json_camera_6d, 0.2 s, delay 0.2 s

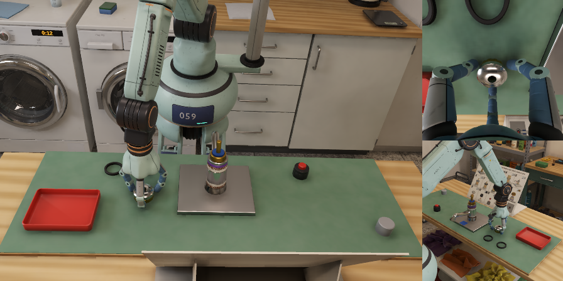R -176 136 1007, -5 78 62, 88 33 -34, 58, tips 0 -37 147, 32 18 147, -31 18 146. Base. Camera 764, 5 -79 -62
{"arm": {"position": [-0.176, 0.136, 1.007], "rotation": [0.472, -0.531, 0.703, 0.880, 0.331, -0.341], "gripper": 0.058, "thumb": [0.000, -0.037, 0.147], "index": [0.032, 0.018, 0.147], "middle": [-0.031, 0.018, 0.146]}, "base": [0.000, 0.000, 0.000]}

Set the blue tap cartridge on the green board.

{"arm": {"position": [-0.176, 0.133, 1.004], "rotation": [0.472, -0.531, 0.703, 0.880, 0.331, -0.341], "gripper": 0.060, "thumb": [0.000, -0.039, 0.147], "index": [0.033, 0.019, 0.147], "middle": [-0.033, 0.019, 0.146]}, "base": [0.000, 0.000, 0.000]}
